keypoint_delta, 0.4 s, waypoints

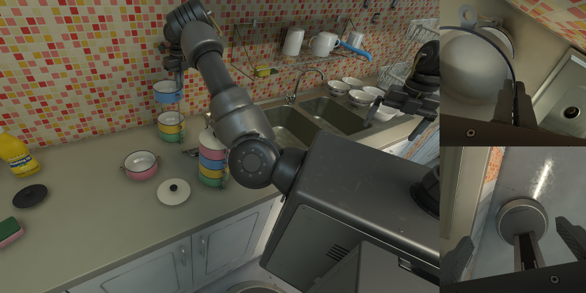R 528 356 517, 0 100 0, 86 0 -51, 110. L -142 430 867, 0 100 0, 73 0 68, 4. Base. Camera 678, 4 66 75, 100 -7 0

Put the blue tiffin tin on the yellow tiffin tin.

R500500500 L500547500497500496504500502 B500500500
